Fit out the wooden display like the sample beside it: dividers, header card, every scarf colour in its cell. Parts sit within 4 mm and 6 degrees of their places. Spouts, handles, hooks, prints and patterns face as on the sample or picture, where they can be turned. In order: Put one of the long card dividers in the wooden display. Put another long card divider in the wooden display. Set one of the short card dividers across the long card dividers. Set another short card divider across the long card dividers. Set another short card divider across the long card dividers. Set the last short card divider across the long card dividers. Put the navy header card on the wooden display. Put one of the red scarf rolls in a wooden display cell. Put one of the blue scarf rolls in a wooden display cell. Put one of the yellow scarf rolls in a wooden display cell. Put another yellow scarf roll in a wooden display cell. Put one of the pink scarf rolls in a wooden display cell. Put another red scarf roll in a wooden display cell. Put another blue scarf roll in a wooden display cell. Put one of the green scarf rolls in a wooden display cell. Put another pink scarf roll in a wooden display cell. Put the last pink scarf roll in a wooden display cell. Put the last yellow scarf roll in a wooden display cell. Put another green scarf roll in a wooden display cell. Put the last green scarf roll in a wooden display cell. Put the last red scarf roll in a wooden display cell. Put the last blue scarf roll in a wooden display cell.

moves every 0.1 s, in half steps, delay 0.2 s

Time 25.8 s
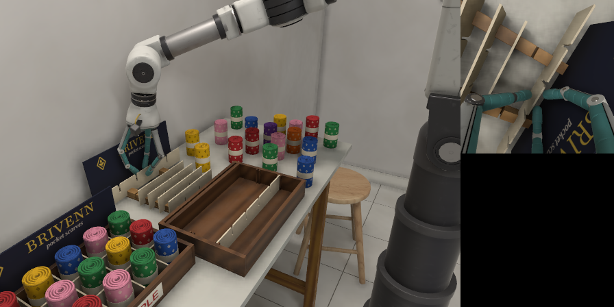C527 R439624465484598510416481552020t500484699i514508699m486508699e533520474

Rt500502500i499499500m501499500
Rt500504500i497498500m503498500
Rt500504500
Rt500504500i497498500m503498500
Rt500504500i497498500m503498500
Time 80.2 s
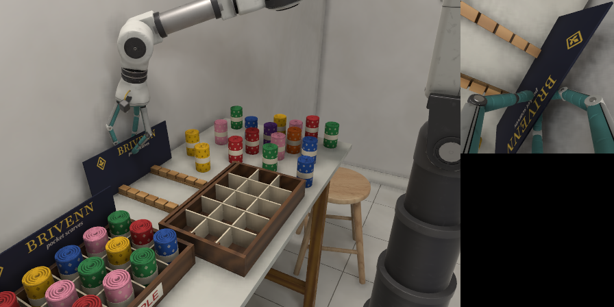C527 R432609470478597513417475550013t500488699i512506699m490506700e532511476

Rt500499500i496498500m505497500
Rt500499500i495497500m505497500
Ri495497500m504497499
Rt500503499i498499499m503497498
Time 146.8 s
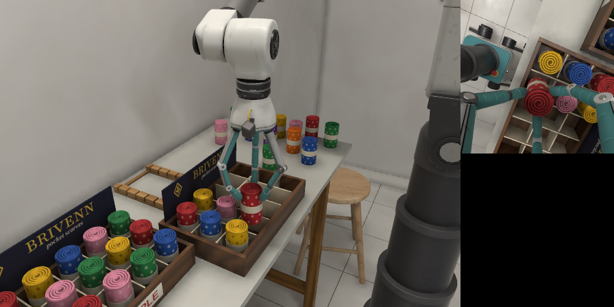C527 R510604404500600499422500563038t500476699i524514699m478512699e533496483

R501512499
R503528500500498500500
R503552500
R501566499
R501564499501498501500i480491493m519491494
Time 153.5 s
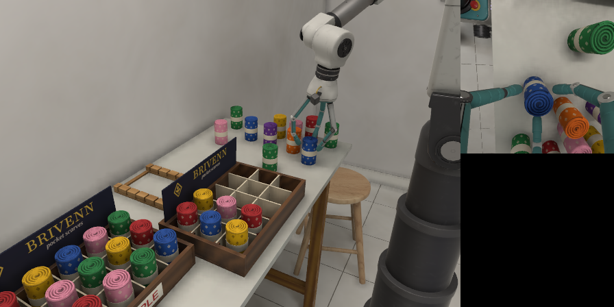C527 R558618491490599512447485583054t500467700i529517700m471516699e627498525

R500498497
hold
Rt500505500i495497500m504498500
hold
Rt500505500i495497500m504498500
Rt500505500i495497500m504498500
Rt500505500i495497500m504498500
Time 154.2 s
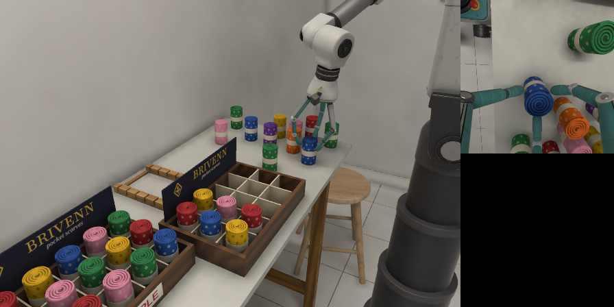C527 R558618491490599512447485583046t500471700i525515700m474515699e627498525

Rt500501500i500499500m500501500
Rt500505498i493495497m507496498
Rt500510497i486491495m514492496
Rt500512496i483491494m516490495
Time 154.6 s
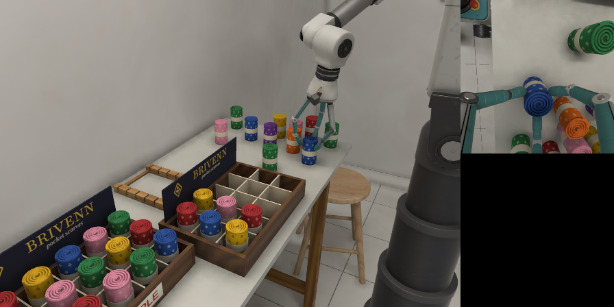C527 R558618491490599512447485583041t500474700i523514700m475514700e627498525

Rt500512497i483491495m516491495
R500492497m516491495
R500480497t500513497i482490494m518490494
R495456493
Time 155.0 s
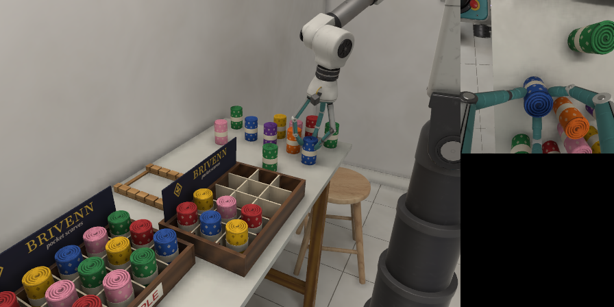C527 R558619491490599512447485583038t500476699i522513699m476513699e627498525

R489428485500498500500
R472410471500496500500
R449406453500492500500
R428418434500490500500e420476510
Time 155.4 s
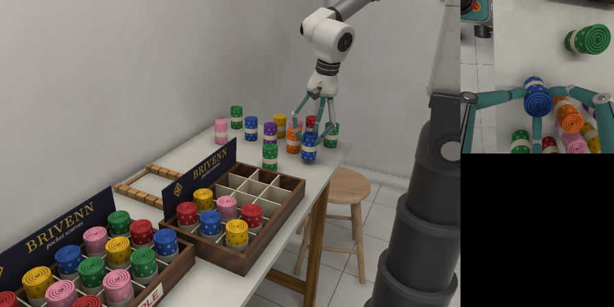C527 R558613491490599512447485583038t500476699i522513699m476513699e629497524

R413434420500488500500e386480509
R405452412500486500500e364484503
R400466408500486500500e354490493
R399478406500486500500
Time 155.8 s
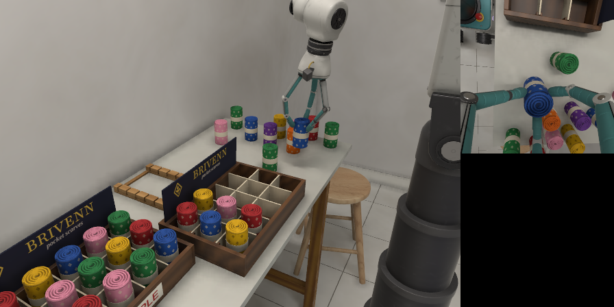C527 R547599482489599511443485580038t500476699i522513699m477513699e617493526

R397488405500486500500
R397494405500486500500
R397498405499486501500
R399500406499486501500
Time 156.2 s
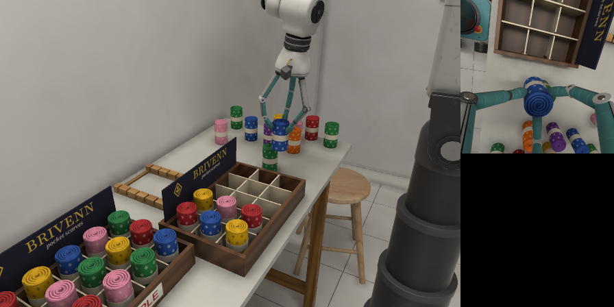C527 R531595467489599511436485575038t500476699i522513699m477513699e591492523

R403504408499486501500e384512442
R403506410500486503500
R404510412501486501500t500512497i481491494m519491494
R410518417501486501500
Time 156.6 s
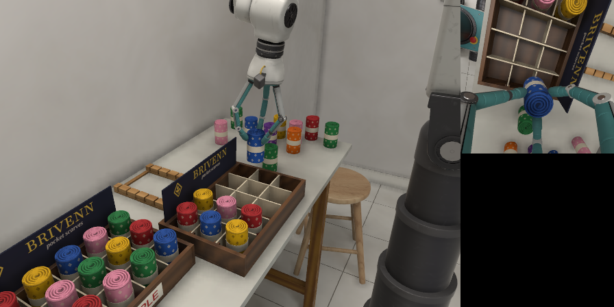C527 R513595452488599509430485570038t500476699i522513699m477513699e568494515

R418528421500488500500
R435534437499490501500
R457536458
R479528478
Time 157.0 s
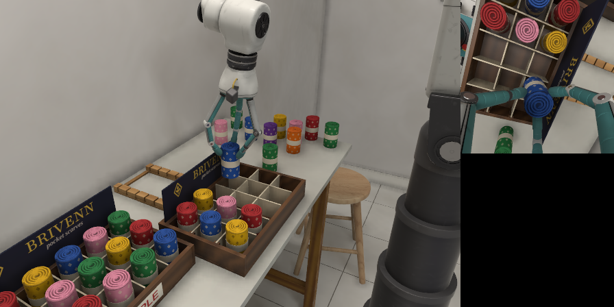C527 R500598440488599509426485565038t500476699i522513699m477514699e551497503

hold
hold
R501500499
hold
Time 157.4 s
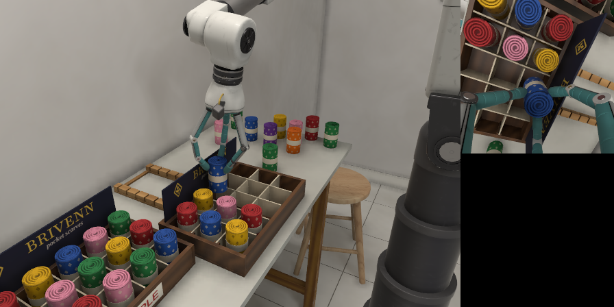C527 R492603433487599508423485563038t500476699i522513699m477514699e546501498

hold
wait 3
R503498497
hold
hold
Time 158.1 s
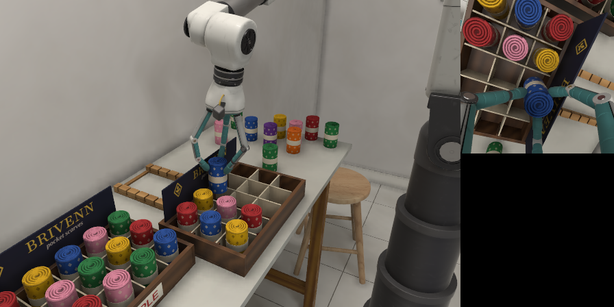C527 R492604433487599508424485563038t500476699i522513699m477514699e546501498

hold
R498512496
R498528496503502500500
R498552496
R498564496i480492494
R501562496
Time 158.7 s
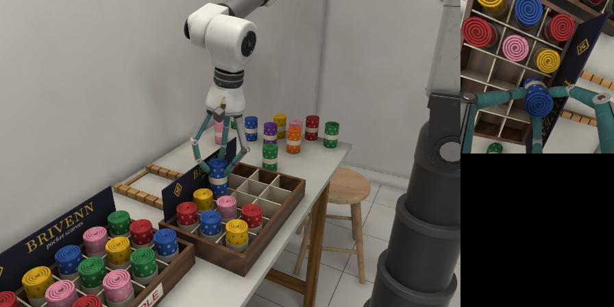C527 R492606433487599508424485563038t500476699i522513699m477514699e546503497

R503550497
R503528497
hold
hold
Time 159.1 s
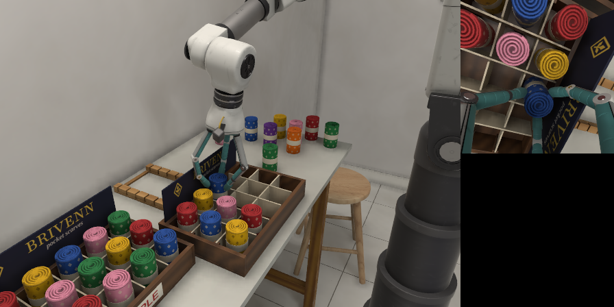C527 R492616433487599509424484563038t500476699i521514699m477514699e545508495

hold
Rt500506499i490495498m510495498
Rt500499500i500500501m500500501
Ri501500500m499500500
Rt500498500i501501500m499500500
Rt500498500i501501499m499501499
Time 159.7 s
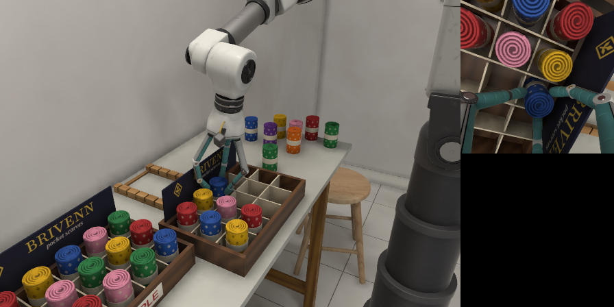C527 R492617433487599509424484563040t500476699i522514700m476514700e545509495

Rt500497500i502501500m498501500
R500498497t500494500i505502500m496503500
Rm497502500
Rt500496501m499501500
hold
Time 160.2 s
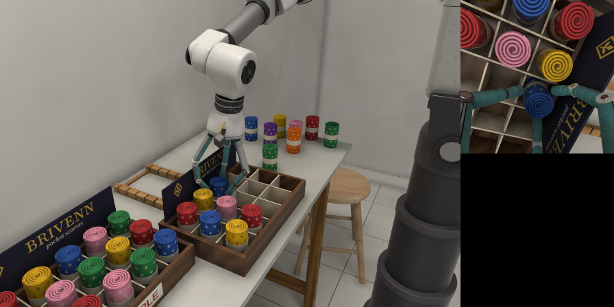C527 R492617433487599509424484563051t500469699i527516700m472517699e545509495

R500492497t500499500
R500482497
R501460499
R503432500
R513418515499512499500
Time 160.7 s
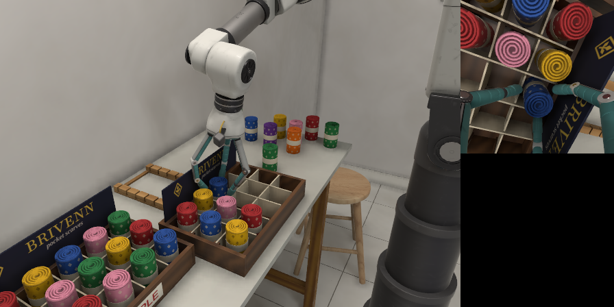C527 R492617433487599509424484563054t500467699i528517700m471517699e545509495

R531420540497530497500
R551440569493548496500
R566464591491560495500
R575486602491568495500e602488578
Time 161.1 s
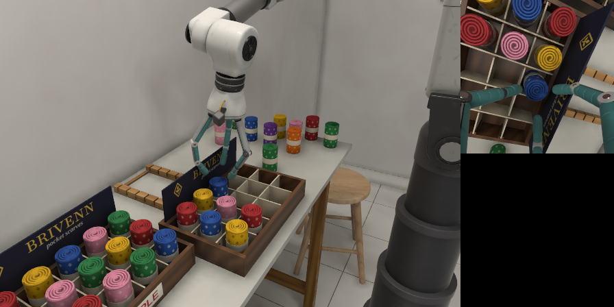C527 R494605435488599509428485567054t500467699i528517700m471517699e548503499

R576496606491572495500
R576500606491572495500
R578500604491572495500
R576504603491570495500
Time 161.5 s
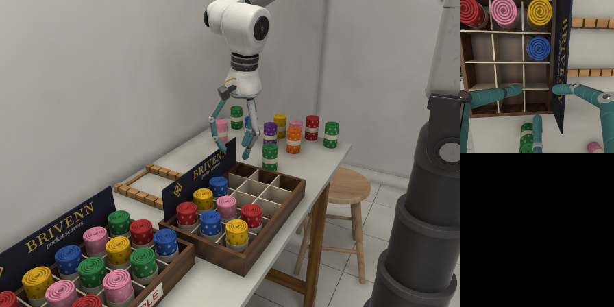C527 R505601451493599507456490590054t500467699i528517700m471517699e563500511

R575510599491568495500
R567520592491562495500
R558532581493554496500
R543538559494542497500
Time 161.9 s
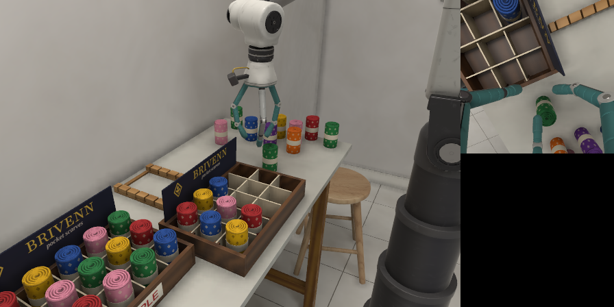C527 R518602469498600503496497600054t500467699i528517700m471517699e584500521

R528538534499526499500e538510506
R513528515
hold
R501506499
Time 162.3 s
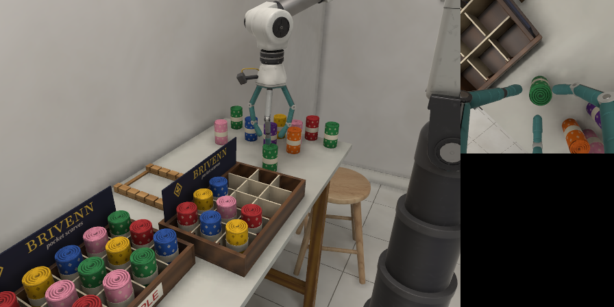C527 R527608480500600500522500597054t500467699i528517700m471517699e597503524

R500500497500500500500
hold
hold
R500506497
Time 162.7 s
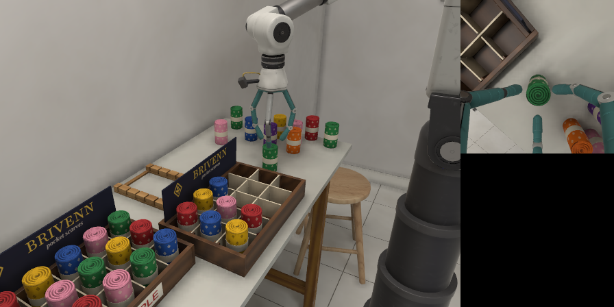C527 R527610481500600500524500597054t500467699i528517700m471517699e597503524

R501514496
R501528496
R500538497
R500538497
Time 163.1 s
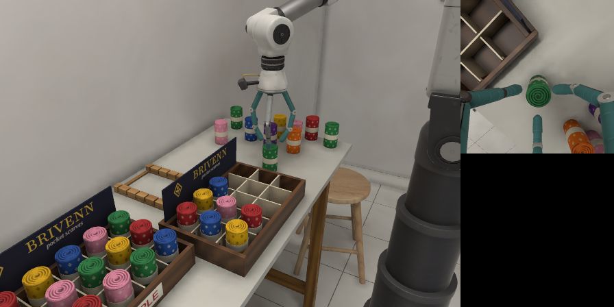C527 R527611481500600500524500597054t500467699i528517700m471517699e597503523

R500530497
R500516497
hold
hold
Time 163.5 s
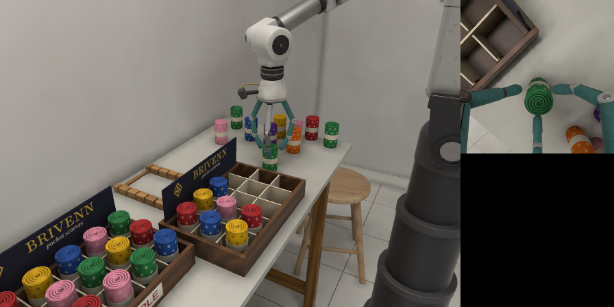C527 R527618481500600500524500597054t500467699i528517700m471517699e595506523

hold
Rt500502500i497498500m502498500
Rt500504500i496497500m504497500
Rt500504500i495497500m504497500
Rt500504500i495497500m504498500
Rt500504500i495497500m504498500
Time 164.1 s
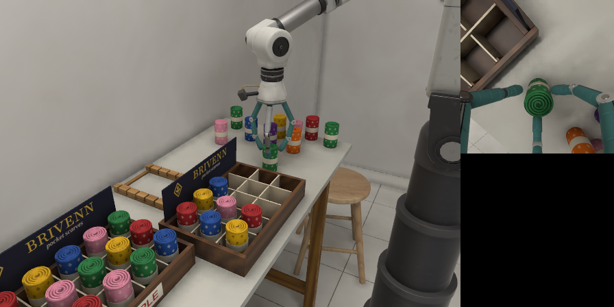C527 R527618481500600500524500597051t500468699i527516700m473516699e595507523

Rt500504500i500499500m501500500
Rt500504500m500501500
Rt500501500i497499499m502499499
Rt500504499i489494497m509494498
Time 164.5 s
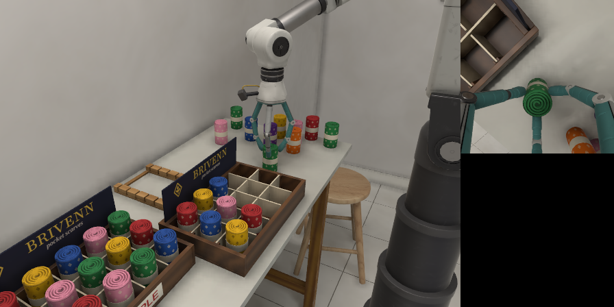C527 R527618481500600500524500597042t500473699i523513700m475514700e595507523

Rt500509497i482491494m516490495
R503496497t500513496i480489494m520490494
R501486496t500513496i481490494
R500470494500502500500
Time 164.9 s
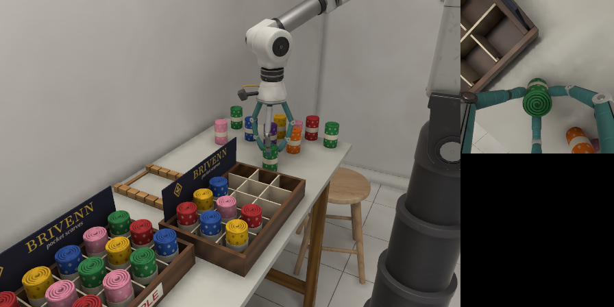C527 R527618481500600500524500597039t500475699i522512699m476512699e595507523

R495442485500508500500
R489420468500516500500
R475414436500530500500
R464424407500544500500e436480487
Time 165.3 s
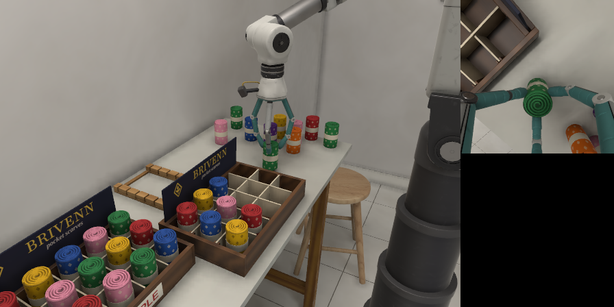C527 R527615480500600500525500597038t500476698i522512699m476513699e596506523

R452446384500554500500
R448466373501560499500
R448482368500564500500
R448492365500566500500
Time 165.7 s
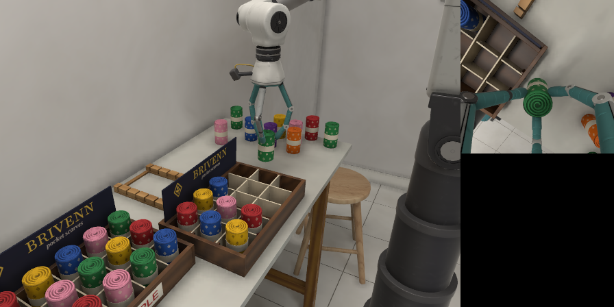C527 R522602468500600500545500589038t500476698i522512699m476513699e587502521

R449498366500566500500
R449502369500562500500e394530432
R453506380500558500500t500511497m520491494e405526432
R457510393499552501500
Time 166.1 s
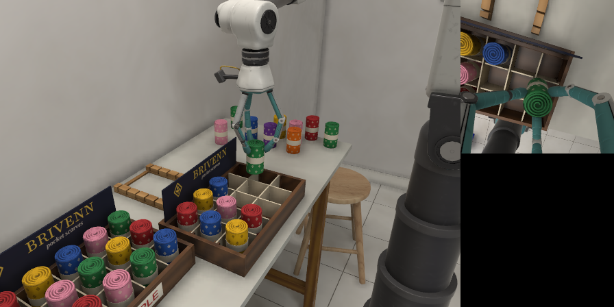C527 R513600446500600500574500567038t500476698i522512699m476513699e567506513

R470514421499540501500
R481514447499526501500
R490510472
R498506487500506500500
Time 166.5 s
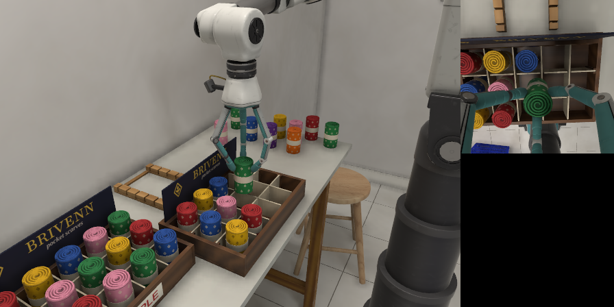C527 R506602428500600500591500542038t500476698i522512699m476513699e552511501

hold
hold
hold
R500512497
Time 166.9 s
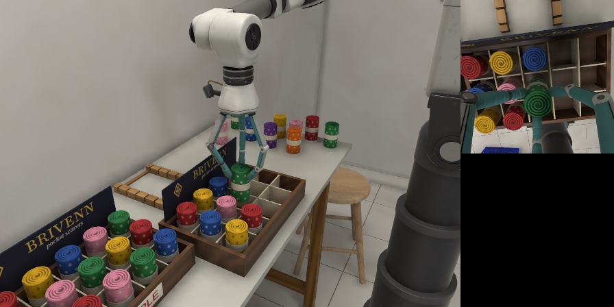C527 R504604425500600499593500536038t500476698i522512699m476513699e550513499

R499526499501502499500
R499552499
R499566499
R500564497i481491494m521492494
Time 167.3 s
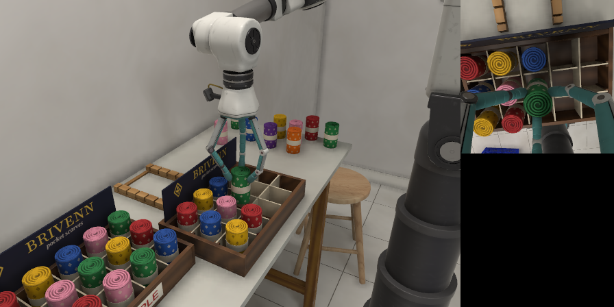C527 R504606425501600500594499535038t500476698i522512699m476513699e550513499

R500548497
R500528497
hold
R500502497
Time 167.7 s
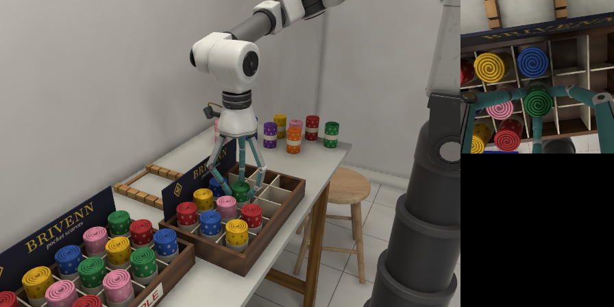C527 R504616425501600500594499535038t500476698i522513699m477514699e550519497

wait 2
Rt500505499i490495498m510495498
Rt500501500i500500501m500500501
Rt500499500i501500500m499501500
Rt500498500i501501500m499501500
Ri501501499m499501499
Rt500497500i502501500m498501500
Rt500494500i505503500m496502500
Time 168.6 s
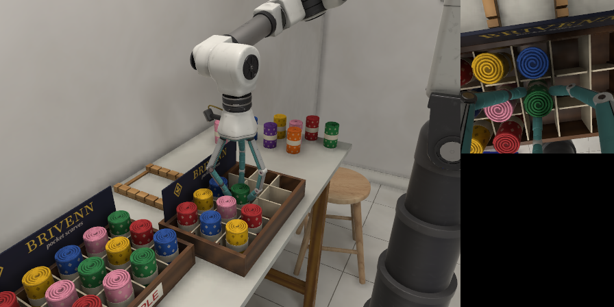C527 R504617425501600500594499535042t500475699i524514700m475515700e550520496

Rt500494501m497501500
hold
hold
R501492499t500499500
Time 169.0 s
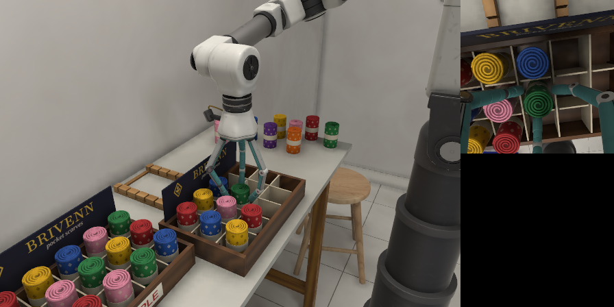C527 R504617425501600500594499535052t500469699i528516700m472517700e551520496

R501480499
R500456500
R500430506
R495410526500498500500
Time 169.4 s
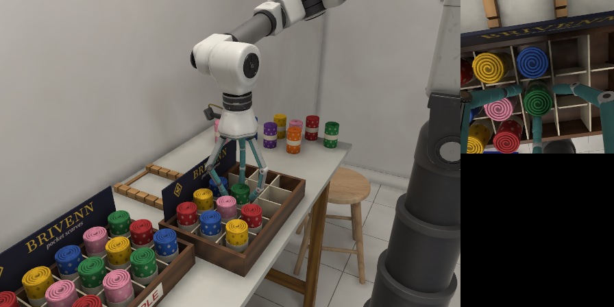C527 R504616425501600500594499535054t500467699i529517700m471517699e551519497

R494404554500492500500
R489414585500488500500
R489436609501484499500
R487460624501484499500
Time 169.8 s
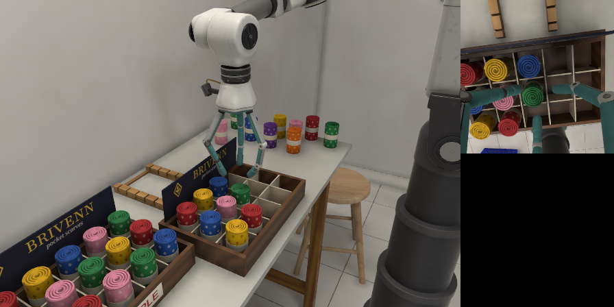C527 R503602431501600500593499537054t500466699i529517700m471517699e552512501

R484478629500482500500
R484490632500482500500
R483494634501482501500
R483498634501482501500
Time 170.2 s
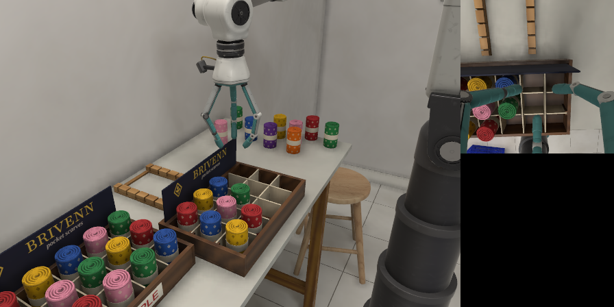C527 R501595451501600500589499546054t500466699i529517700m471517699e562506510

R484498632501482501500e551484528
R486498634500482500500
R486500634501482501500
R484502632501482501500
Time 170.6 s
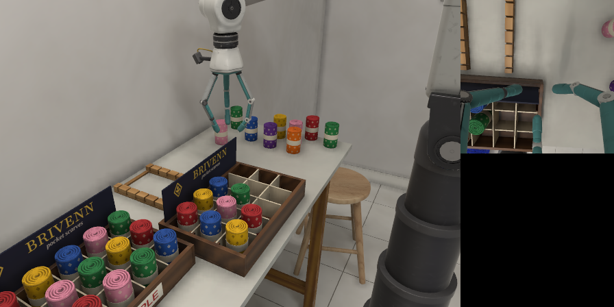C527 R498595471501600500584500554054t500466699i529517700m471517699e572503516

R484504629501482501500
R485508628501482501500
R485512625501482501500
R485518622501482501500
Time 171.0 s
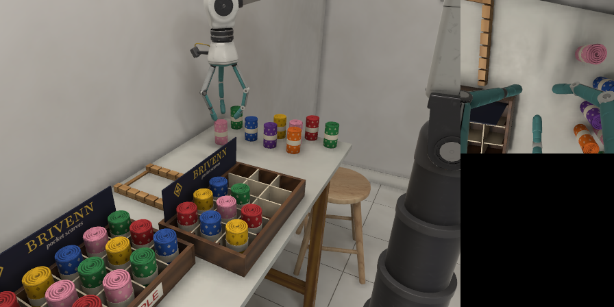C527 R495596497500600500577500563054t500466699i529517700m471517699e578502518

R486526618501484501500
R487538608501486501500
R490552594501488501500
R491554568501490501500
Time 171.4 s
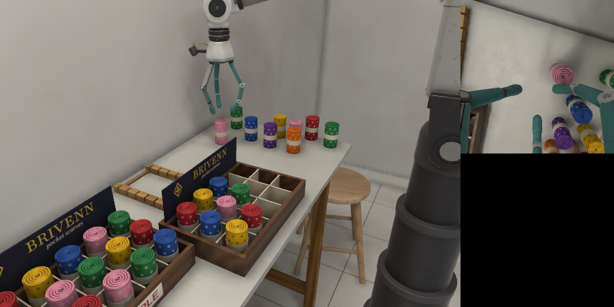C527 R493600517500600500571500571054t500466699i529517700m471517699e579504519

R496550540
R498534517501496501500
hold
hold
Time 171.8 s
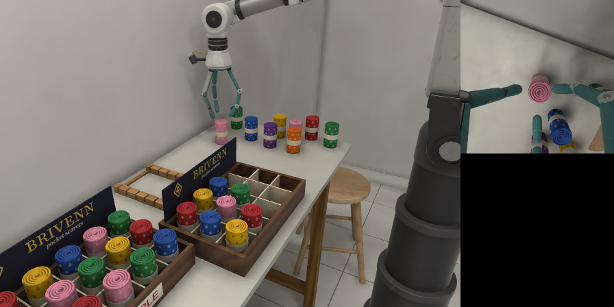C527 R491609529500600499567500574054t500466699i529517700m471517699e576509517

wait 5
R500496497
hold
hold
R500502494
R500512494
R500528494500498500500
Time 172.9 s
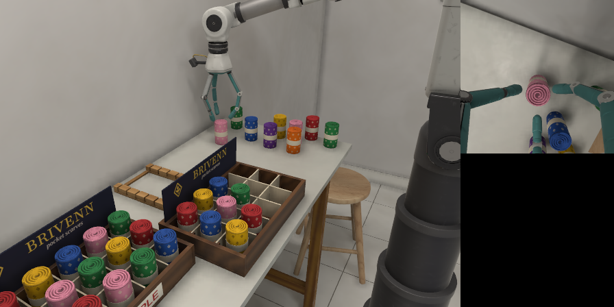C527 R491610529500600500567500575054t500466699i529517700m471517699e576510516

R498538496
R500538497
R500528497
R500514497
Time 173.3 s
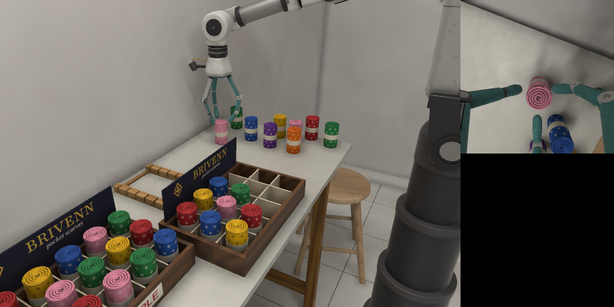C527 R491614529500600500566500575054t500466699i529517700m471517699e575512515

R503506497
hold
hold
hold
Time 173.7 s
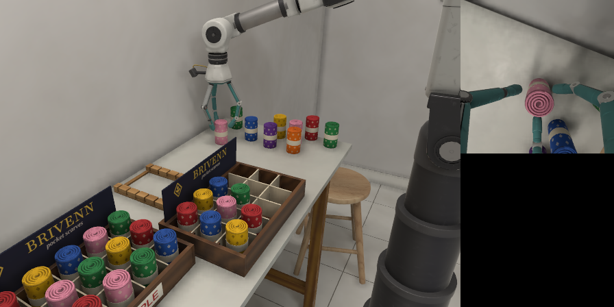C527 R491618529500600500566500575054t500466699i529517700m471517699e574514514

Rt500503500i497499500m502499500
Rt500505500i495497500m504498500
R500496497t500505500
Rt500505500i495497500m504497500
Rt500505500i495497500m504497500
